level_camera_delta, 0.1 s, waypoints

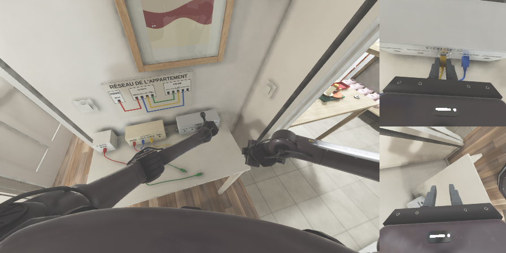R 295 593 295, 17 87 47, -20 50 -84, 30. L 75 693 512, -16 81 57, 97 0 26, 14. Base. Head 5 52. Camera 739, 0 79 61, 100 0 0

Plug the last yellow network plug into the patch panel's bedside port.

R500500501500500500500 L498500508499500500486 B500500500 E496500
